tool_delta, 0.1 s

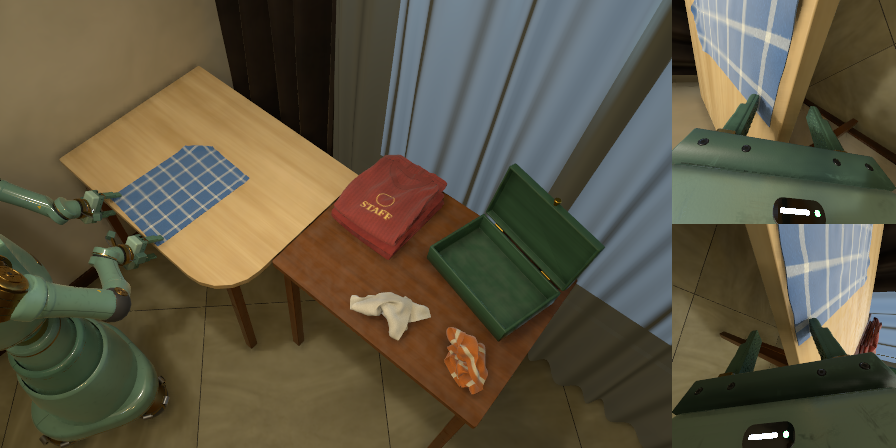R -598 1631 937, 50 64 58, 43 -77 48, 68. L -780 1632 1117, 50 64 58, -42 77 -48, 68. Base. Camera 1615, 1 84 54, 100 -2 0

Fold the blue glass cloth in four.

R499496497501500500499 L499505494499500500499 B500500500
